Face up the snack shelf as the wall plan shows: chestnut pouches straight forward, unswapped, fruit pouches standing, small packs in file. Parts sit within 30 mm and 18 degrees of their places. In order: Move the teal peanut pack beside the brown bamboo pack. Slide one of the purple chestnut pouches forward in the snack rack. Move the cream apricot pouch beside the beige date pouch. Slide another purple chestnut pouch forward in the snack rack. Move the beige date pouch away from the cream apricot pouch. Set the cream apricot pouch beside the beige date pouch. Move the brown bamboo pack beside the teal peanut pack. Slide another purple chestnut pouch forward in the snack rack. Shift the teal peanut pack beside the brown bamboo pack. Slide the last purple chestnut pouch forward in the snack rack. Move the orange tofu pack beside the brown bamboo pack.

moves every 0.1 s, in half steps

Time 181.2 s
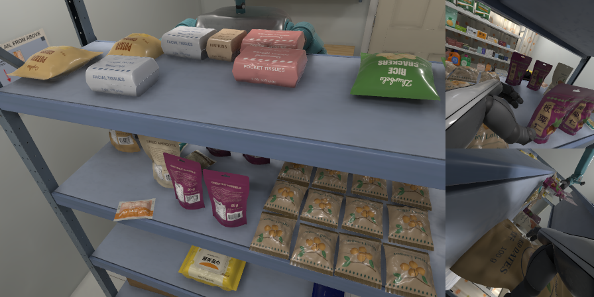C537 R394650479450507413587500450096t515464607i521630607m504631608e392636603 L537650446418547532536500593056t515489624i522418625m504418625e613653516

hold
hold
R502500501
R503500503
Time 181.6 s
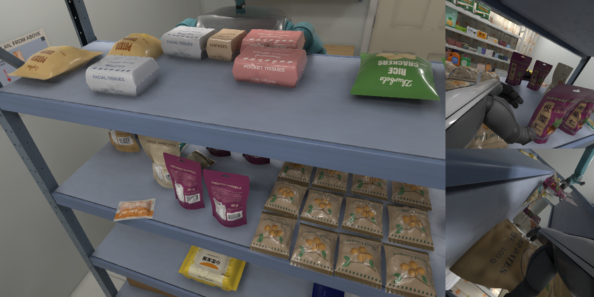C537 R394650479450507413587500450096t515464607i521630607m504631608e392636603 L537650446418547532536500593056t515489624i522418625m504418625e613653516

R507500511501500498500
R515498526503500497500
R526498542505500497500
R539498555508500496500
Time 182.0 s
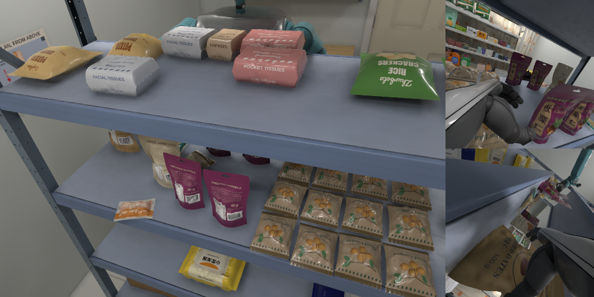C537 R398650486451510414587500450096t515464607i521630607m504631608e393634608 L537650446418547532536500593056t515489624i522418625m504418625e613653516

R551498551508500496500
R567498533508500496500
R581498510506500496500
R597498488506500496500
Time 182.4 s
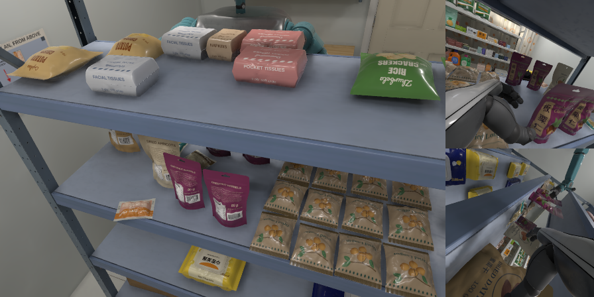C537 R413650491451516415587500450096t515464607i521630607m504631608e395635614 L537650446418547532536500593056t515489624i522418625m504418625e613653516

R604498473506498496500
R602498465505496497500
R589496456505490497500
R566492440503482499500
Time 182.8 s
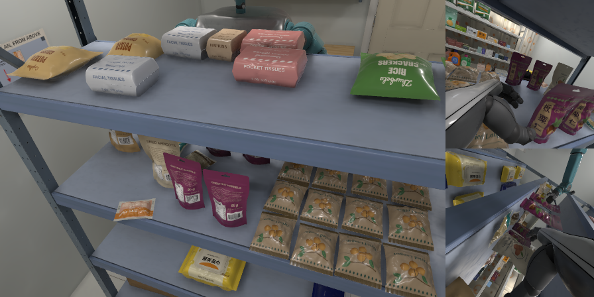C537 R433649483455520413589500454096t515464607i521630607m504631608e398646600 L537650446418547532536500593056t515489624i522418625m504418625e613653516

R541492421500474500500
R517490404498468499500
R509488398496468501500t500503503i500498502m500498502
R515488398496474501500t500503502m500498501
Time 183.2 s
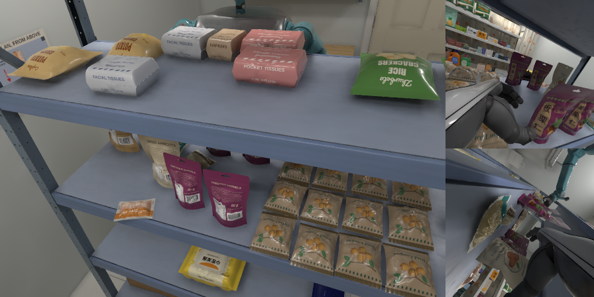C537 R439647463473518405596500473096t515465608i521629608m504630609e393641579 L537650446418547532536500593056t515489624i522418625m504418625e613653516

R534492404498482499500t500501501m500498501
R548494413500490500500t500501500
R551498429t500503502i500499501m500499501
R540498450t499500500i500501500m500501500
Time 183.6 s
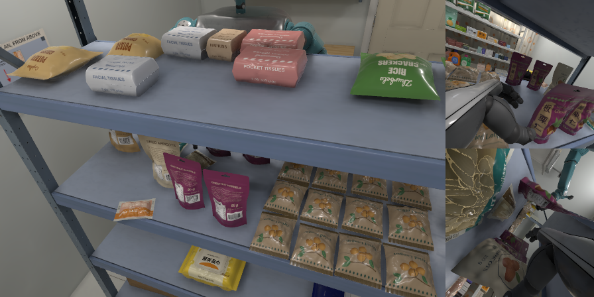C537 R449647446479517404598501479096t515468609i521627609m504628610e397638560 L537651446418547532536500593056t515489624i522418625m504418625e613653516

R524500472t500501501i500498501m500499500
R510500489t500499500i500498501m500499501
Rt500501500
Rt500503502i500497502m500499501
Rt500500501i500500501m500499501
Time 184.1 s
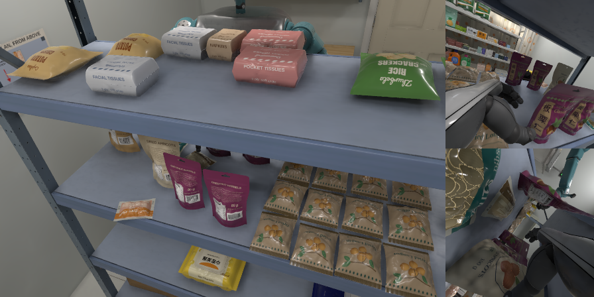C537 R451647444479517404598500479096t515468610i521625610m504627611e400639556 L537650446418547532536500593056t515489624i522418625m504418625e613653516

R498500499t500500501i500501499
R496500492498502499500t500498499i500501500
R493502483498506499500t500499499
R489506471498510499500
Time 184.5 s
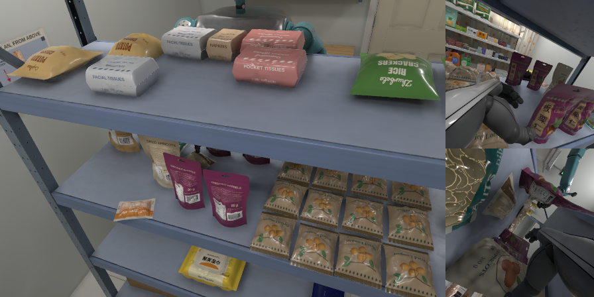C537 R450647442477517404597500477096t515468610i521626610m504627611e401640555 L537650446418547532536500593056t515489624i522418625m504418625e613653516

R486506460497512501500
R484506453497510501500
R484504453497506501500t500502502i500497502m500498502
R487504462497502501500t500508506i500491507m500492506
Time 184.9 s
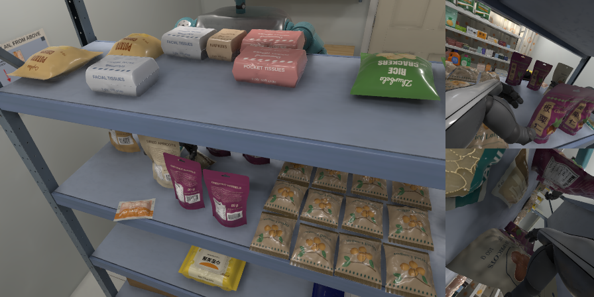C537 R447648433471515405596500471096t515468610i521625611m504626612e406641549 L537650446418547532536500593056t515489624i522418625m504418625e613653516

R490504473t500512508i500487509m500488509
R496502486i500487508m500488508
Rt500506504i500487508m500488508
Rt500503502i500489506m500488505
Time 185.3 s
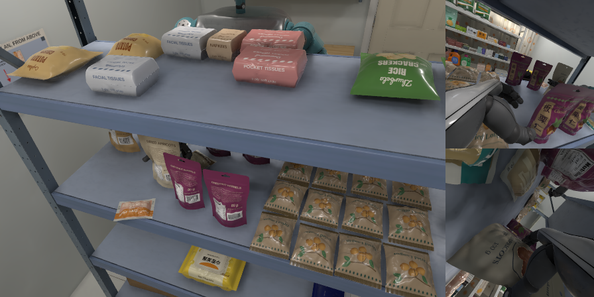C537 R446648429471514405596500471096t515479619i521610622m504612622e407640547 L537650446418547532536500593056t515489624i522418625m504418625e613653516

R498500499t500503502i500489504m500488503
Rt500506503i500490502m500488501
Rt500509504m500494500
Rt500512504i501496500m500495500
